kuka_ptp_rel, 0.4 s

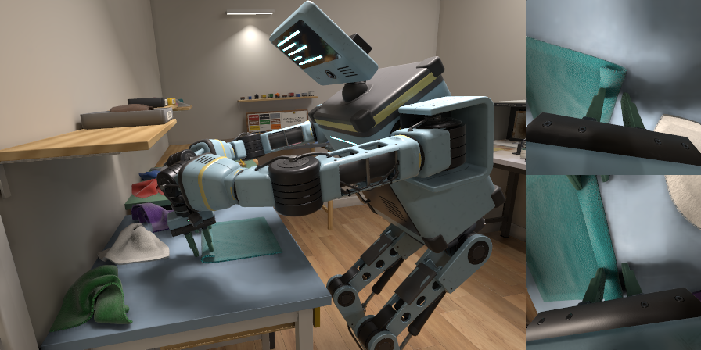R joints 111 16 -77 62 -88 91 -44, 602 -79 778, -19 22 -96, 98 -1 -20, 30. L joints 115 11 -86 58 94 -91 -43, 602 65 778, -20 -11 -97, 98 0 -20, 29. Torso joints 308. Base. Camera 570 818 1162, -18 -95 -25, -98 19 -5

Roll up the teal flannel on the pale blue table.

R: PTP_REL {A1 0.05, A2 0.21, A3 0.00, A4 0.46, A5 0.20, A6 0.35, A7 0.47}
R: GRIP(15.7)
L: PTP_REL {A1 -0.08, A2 0.28, A3 0.02, A4 0.78, A5 -0.03, A6 -0.01, A7 0.57}
L: GRIP(16.8)
